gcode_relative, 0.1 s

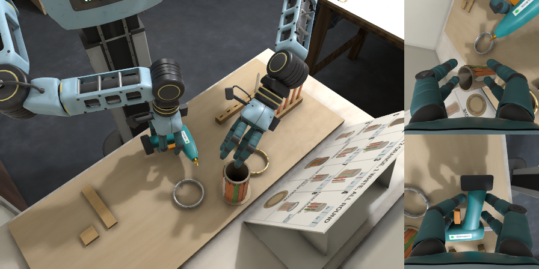R 419 -9 76, -5 -13 -99, -100 4 5, 30, tips 19 -17 131, 19 29 131, -19 26 131, -19 -38 131. L 563 106 139, 28 -74 -62, -63 35 -70, 50, tips 19 34 132, 19 -32 132, -19 -32 132, -19 32 132. Base. Camera 893 -107 777, -52 23 -82, 43 90 -3

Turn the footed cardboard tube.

T1 G91 G1 X6.6 Y-12.2 Z0.0 A0.0 B0.0 C3.5 S14.3
T2 G91 G1 X-0.4 Y-0.2 Z3.2 A3.2 B1.2 C0.0 S69.2
